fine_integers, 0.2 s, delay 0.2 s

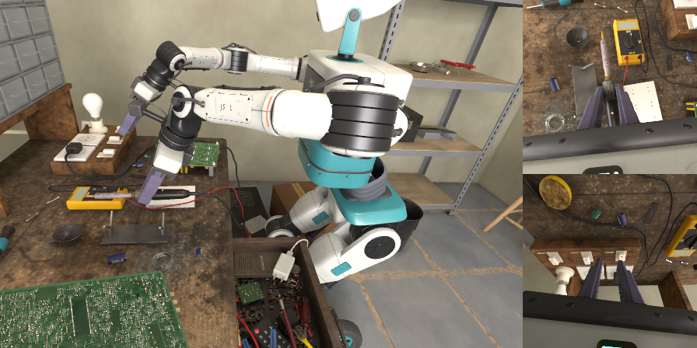R 681 -31 115, 56 2 -83, 10 99 9, 28. L 559 254 83, 45 -14 -88, 3 -98 18, 24. Base. Camera 384 824 486, -12 -85 -51, -99 9 9
68065,-3095,11454,1606,25458,837,2833,55937,25414,8279,28947,1100,6785,2406,0,0,0

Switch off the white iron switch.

70441,9,10963,-466,24453,148,2833,56889,29150,8051,28994,1116,6797,1222,-12,0,-2
